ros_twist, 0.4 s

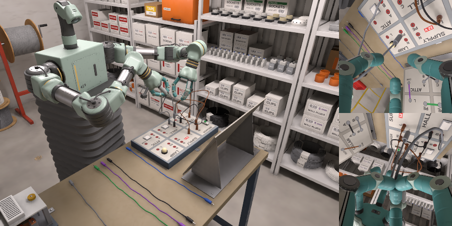R 477 124 306, 38 52 -77, -81 59 0, 0, tips 0 -9 134, 6 4 134, -6 4 134. L 521 186 276, -14 -42 -90, 29 85 -44, 40, tips 0 28 146, 25 -14 147, -24 -14 146. Base. Camera 1012 -833 841, -41 76 -50, 88 47 -1

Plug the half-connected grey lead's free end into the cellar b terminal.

right_twist: {linear: {x: 0.000, y: 0.000, z: 0.000}, angular: {x: 0.00, y: 0.00, z: 0.00}}
right_gripper: {position: 0.000}
right_thumb: {thumb_x: 0.000, thumb_y: 0.000, thumb_z: 0.000}
right_index: {index_x: 0.000, index_y: 0.000, index_z: 0.000}
right_middle: {middle_x: 0.000, middle_y: 0.000, middle_z: 0.000}
left_twist: {linear: {x: -0.001, y: 0.001, z: -0.003}, angular: {x: 0.00, y: 0.00, z: 0.00}}
left_gripper: {position: 0.040}
left_thumb: {thumb_x: 0.000, thumb_y: 0.000, thumb_z: 0.000}
left_index: {index_x: 0.000, index_y: 0.000, index_z: 0.000}
left_middle: {middle_x: 0.000, middle_y: 0.000, middle_z: 0.000}
cmd_vel: {linear: {x: 0.000, y: 0.000}, angular: {z: 0.000}}
